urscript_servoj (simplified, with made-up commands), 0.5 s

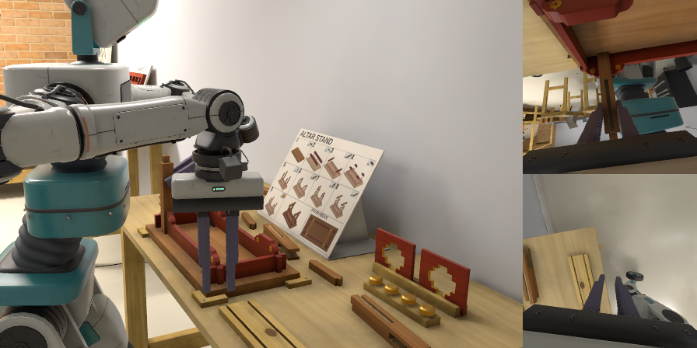R joints 74 96 -69 125 -85 94 -61, 310 -420 157, 0 0 -100, -100 0 0, 25. L joints 85 56 -101 106 -40 101 -112, 222 203 167, -84 -28 -47, 31 -95 0, 30. Torso joints 338. Base. Camera 260 -1156 494, 15 96 -22, 99 -15 1
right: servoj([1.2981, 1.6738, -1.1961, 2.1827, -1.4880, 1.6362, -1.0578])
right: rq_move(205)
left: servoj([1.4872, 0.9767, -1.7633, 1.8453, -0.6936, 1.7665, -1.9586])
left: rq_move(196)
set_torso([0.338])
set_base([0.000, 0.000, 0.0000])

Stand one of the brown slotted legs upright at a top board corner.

left: rq_move(170)
set_base([0.000, 0.000, 0.0005])
